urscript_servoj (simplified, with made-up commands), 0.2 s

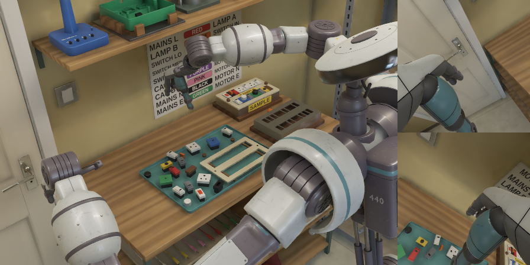R joints 106 29 -90 94 60 -77 69, 789 -2 336, 0 -1 -100, 100 0 0, 83, tips 21 -14 152, 22 125 154, 8 55 93. L joints 20 61 16 109 61 -85 9, 589 579 287, 0 -1 -100, -100 0 0, 119, tips 21 14 152, 30 -130 154, 6 -130 154. Torso joints 547. Base. Camera -497 922 1249, 65 -51 -56, -64 -76 -5
right: servoj([1.8471, 0.5072, -1.5654, 1.6472, 1.0399, -1.3501, 1.1983])
right: rq_move(76)
right: set_thumb([0.021, -0.014, 0.152])
right: set_index([0.022, 0.125, 0.154])
right: set_middle([0.008, 0.055, 0.093])
left: servoj([0.3496, 1.0612, 0.2879, 1.9043, 1.0659, -1.4770, 0.1579])
left: rq_move(0)
left: set_thumb([0.021, 0.014, 0.152])
left: set_index([0.030, -0.130, 0.154])
left: set_middle([0.006, -0.130, 0.154])
set_torso([0.547])
set_base([0.000, 0.000, 0.0000])

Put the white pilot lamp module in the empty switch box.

right: servoj([1.8460, 0.5106, -1.5639, 1.6495, 1.0397, -1.3463, 1.1989])
right: rq_move(77)
right: set_index([0.022, 0.130, 0.153])
left: servoj([0.3526, 1.0638, 0.2831, 1.9060, 1.0637, -1.4792, 0.1606])
set_base([0.000, -0.001, 0.0010])
